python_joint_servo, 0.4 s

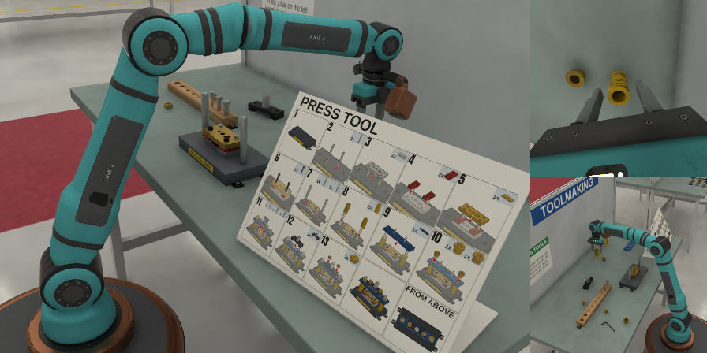R joints 36 19 79 0 82 77, 706 -461 927, 0 0 -100, 92 -39 0, 58. Base. Camera -460 -871 1418, 74 47 -48, 54 -84 3
arm.servo_j([0.621, 0.338, 1.371, 0.004, 1.428, 1.346])
arm.gripper.move(0.058)
base.move(0.000, 0.000, 0.000)

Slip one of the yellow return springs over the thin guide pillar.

arm.servo_j([0.621, 0.339, 1.370, 0.004, 1.430, 1.345])
arm.gripper.move(0.023)
